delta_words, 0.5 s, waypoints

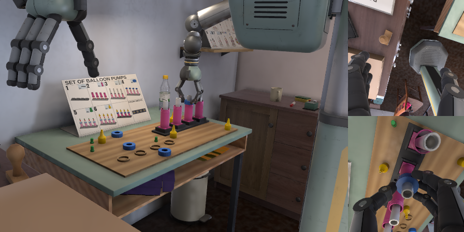R 77 276 1297, -1 100 0, 96 1 -27, 36, tips 0 -25 145, 23 19 146, 0 29 147, -23 18 144. L -185 75 518, 0 100 0, 47 0 88, 126, tips 0 76 145, 23 -74 147, 0 -74 147, -23 -74 147. Base. Camera 398, 1 26 96, 100 -5 0

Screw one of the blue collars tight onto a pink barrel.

R right 1 down 3 cw 20 close 14t500511497i500499499m500484496r500500501 L right 0 tipaway 0 B500500500
